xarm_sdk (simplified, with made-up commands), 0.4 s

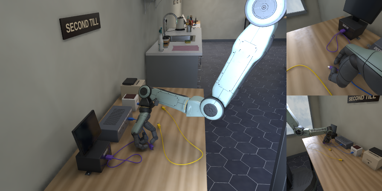R 498 -27 14, -52 16 -84, 70 64 -31, 4, tips 24 40 127, 24 74 130, 8 52 90, -13 49 79. Base. Camera 228 865 668, 29 -88 -38, -96 -29 -5
arm.set_servo_cartesian([498.2, -26.7, 14.1, -159.7, -26.4, 123.1])
arm.set_gripper_position(32)
arm.move_thumb(23.8, 39.9, 126.8)
arm.move_index(23.9, 74.4, 130.4)
arm.move_middle(8.0, 52.5, 89.8)
arm.move_ring(-13.3, 48.7, 79.3)
base.move(0.0, 0.0, 0.0)

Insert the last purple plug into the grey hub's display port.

arm.set_servo_cartesian([487.8, -35.9, 8.1, -159.8, -26.5, 123.1])
arm.set_gripper_position(47)
arm.move_thumb(21.3, 38.0, 129.5)
arm.move_index(23.8, 74.1, 130.4)
arm.move_middle(7.1, 52.5, 89.5)
arm.move_ring(-13.3, 48.6, 78.7)
